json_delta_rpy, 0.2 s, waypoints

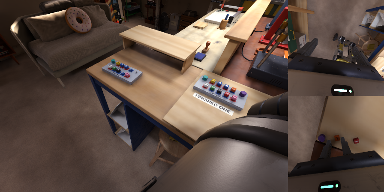R -41 -737 46, 0 0 -100, 60 80 0, 30. L 290 341 315, 0 0 -100, 30 -96 0, 110. Base. Head -34 49. Camera 105 -44 435, 55 -37 -75, -56 -83 0

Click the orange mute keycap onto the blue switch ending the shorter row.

{"right": {"position": {"x": 1.8, "y": 2.4, "z": -13.0}, "rotation": {"roll": 0.3, "pitch": 0.4, "yaw": 0.5}}}
